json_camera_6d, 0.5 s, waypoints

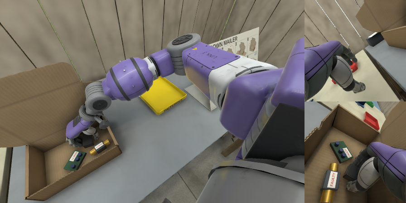R -256 154 485, 0 67 75, -93 28 -25, 47, tips 16 15 124, 21 77 126, 4 77 125, -13 78 122. L -465 337 267, -27 17 95, 39 92 -5, 60, tips 15 -9 124, 22 -84 126, 4 -84 125, -13 -85 122. Base. Head -46 48. Camera 1266, 0 -67 -75
{"right": {"position": [-0.256, 0.154, 0.485], "rotation": [0.370, 0.693, -0.619, -0.929, 0.276, -0.246], "gripper": 0.047, "thumb": [0.016, 0.015, 0.124], "index": [0.021, 0.077, 0.126], "middle": [0.004, 0.077, 0.125], "ring": [-0.013, 0.078, 0.122]}, "left": {"position": [-0.465, 0.337, 0.267], "rotation": [0.882, -0.352, 0.312, 0.386, 0.921, -0.054], "gripper": 0.060, "thumb": [0.015, -0.009, 0.124], "index": [0.022, -0.084, 0.126], "middle": [0.004, -0.084, 0.125], "ring": [-0.013, -0.085, 0.122]}, "base": [0.000, 0.000, 0.000], "head": [-0.804, 0.843]}

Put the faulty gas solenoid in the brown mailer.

{"right": {"position": [-0.254, 0.137, 0.466], "rotation": [0.370, 0.693, -0.619, -0.929, 0.276, -0.246], "gripper": 0.049, "thumb": [0.015, 0.015, 0.124], "index": [0.021, 0.078, 0.126], "middle": [0.004, 0.079, 0.125], "ring": [-0.013, 0.079, 0.122]}, "left": {"position": [-0.465, 0.337, 0.267], "rotation": [0.882, -0.352, 0.312, 0.386, 0.921, -0.054], "gripper": 0.061, "thumb": [0.015, -0.009, 0.124], "index": [0.022, -0.085, 0.126], "middle": [0.004, -0.084, 0.125], "ring": [-0.013, -0.086, 0.122]}, "base": [0.000, 0.000, 0.000], "head": [-0.804, 0.843]}
